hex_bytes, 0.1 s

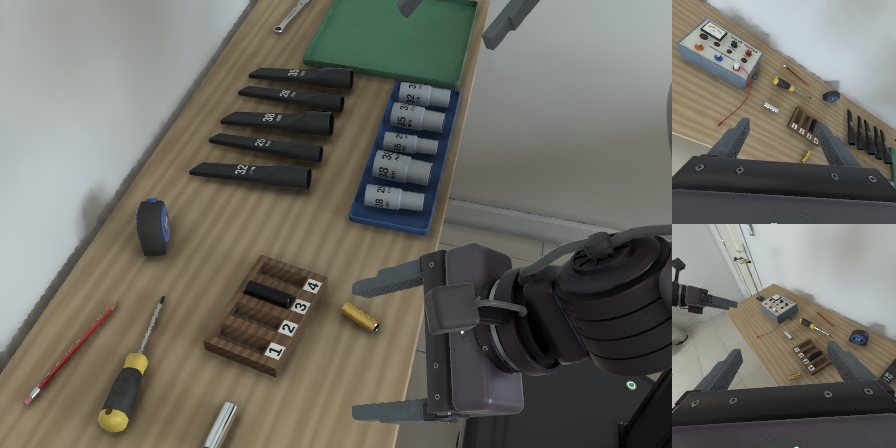R 121 369 645, -63 46 -63, -65 13 75, 110. L 30 457 295, -69 67 28, 1 -38 92, 88. Camera 758, 0 73 69, 100 0 0

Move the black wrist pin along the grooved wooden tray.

8008068038008008000007A08958ED8037F8865916
